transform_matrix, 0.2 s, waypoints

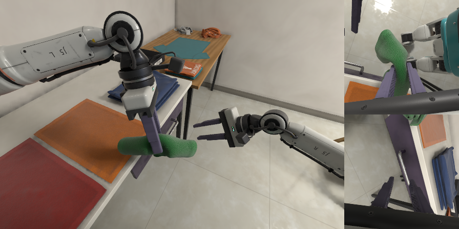R 499 -111 825, 35 68 -64, 65 32 69, 42. L 353 39 963, -28 -17 -94, -96 0 28, 28. Base. Head 0 46. Camera 151 0 1284, 70 0 -72, 0 -100 0
right matrix: -0.679 0.646 0.350 0.499 0.656 0.319 0.684 -0.111 0.330 0.693 -0.641 0.825; gripper: 0.042
left matrix: 0.052 -0.959 -0.278 0.353 -0.985 -0.004 -0.173 0.039 0.165 0.283 -0.945 0.963; gripper: 0.028
base: 0.000 0.000 0.000
head: 0.001 0.799

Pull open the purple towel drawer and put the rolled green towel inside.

right matrix: -0.758 0.536 0.371 0.509 0.592 0.329 0.735 -0.098 0.272 0.777 -0.567 0.805
left matrix: 0.054 -0.959 -0.278 0.353 -0.985 -0.005 -0.173 0.039 0.165 0.283 -0.945 0.963
head: 0.001 0.798
